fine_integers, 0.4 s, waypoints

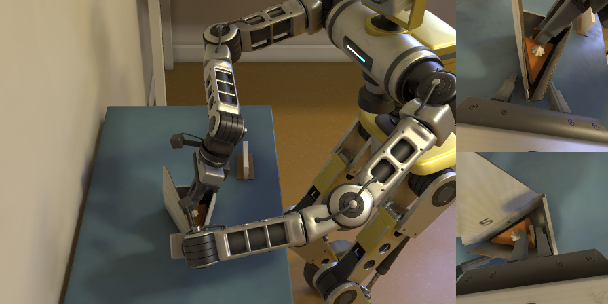R 519 29 816, 35 -10 -93, -27 -96 0, 17. L 548 121 782, -21 -72 -67, -96 28 0, 56. Base. Camera 870 1052 1835, -30 -71 -63, -92 39 0
51854,2942,81558,30122,-4093,5616,1710,54787,12101,78191,14395,-19117,6422,5595,0,0,0

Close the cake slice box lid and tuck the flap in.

51458,3039,84624,30143,-4172,5559,2010,54788,12099,78187,14396,-19117,6422,5595,-9,-1,-1
